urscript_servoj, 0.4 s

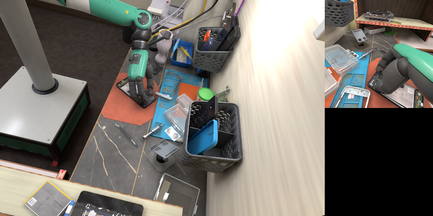R joints -97 36 41 -50 -78 132, 169 702 35, 19 40 -90, 96 -27 8, 28, tips 22 33 153, 30 83 155, 6 81 153. Camera 673 750 617, -62 3 -78, -17 97 17
servoj([-1.6978, 0.6363, 0.7126, -0.8647, -1.3600, 2.3064])
rq_move(195)
set_thumb([0.022, 0.033, 0.153])
set_index([0.030, 0.083, 0.155])
set_middle([0.006, 0.081, 0.153])

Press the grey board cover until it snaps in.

servoj([-1.6971, 0.5894, 0.8623, -0.8443, -1.4180, 2.2291])
rq_move(124)
set_thumb([0.021, 0.018, 0.153])
set_index([0.030, 0.098, 0.155])
set_middle([0.005, 0.106, 0.156])
